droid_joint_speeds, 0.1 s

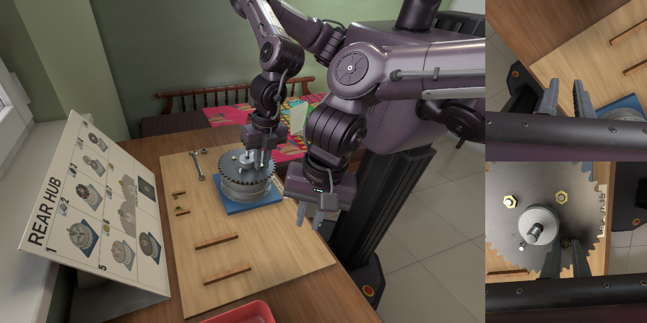R joints 118 16 -110 112 -69 21 95, 393 -18 132, 0 0 -100, -100 1 0, 14. L joints 142 47 -133 125 -70 26 33, 399 217 168, 0 0 -100, 80 -60 0, 19. Torso joints 665. Base. Camera 633 459 552, -28 -74 -61, -94 34 2

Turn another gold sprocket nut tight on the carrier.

[0.11, -0.03, -0.10, 0.04, 0.11, 0.05, -1.25, 0.74, 0.00, 0.01, 0.00, 0.01, 0.00, 0.00, 0.00, 0.83, 0.001, 0.000, 0.000, 0.00]
